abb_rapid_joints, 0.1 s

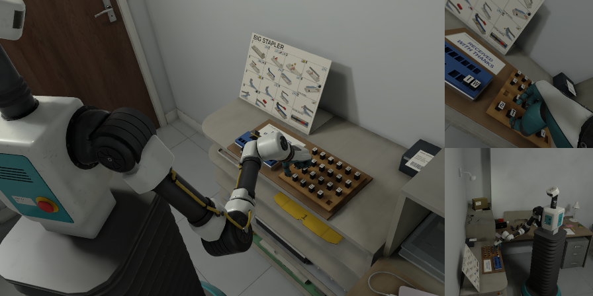R joints -3 29 95 5 -62 42, 424 -447 69, 0 0 -100, 83 -56 0, 17, tips 15 24 124, 16 69 125, 6 43 73, -10 41 63, -22 40 58. Torso joints 442. Base. Camera -411 -565 965, 68 30 -67, 26 -95 -15
MoveAbsJ [-3.3,28.5,94.9,4.6,-61.6,42.4], vmax, fine, tool0;
g_MoveTo 17.0;
Set_thumb [15.2,24.1,124.1];
Set_index [15.6,68.8,125.2];
Set_middle [6.2,43.5,73.5];
Set_ring [-9.8,40.9,63.4];
Set_little [-21.9,40.4,58.0];
Set_torso [442.0];
Set_base [0.0,0.0,0.0];

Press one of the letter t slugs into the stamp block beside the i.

MoveAbsJ [-3.1,27.9,93.4,3.3,-61.1,43.3], vmax, fine, tool0;
g_MoveTo 16.8;
Set_thumb [15.4,24.6,124.2];
Set_index [15.4,68.8,125.3];
Set_middle [6.5,43.4,74.4];
Set_ring [-9.8,40.8,65.4];
Set_little [-21.7,40.4,58.1];
Set_base [-0.1,0.0,0.0];
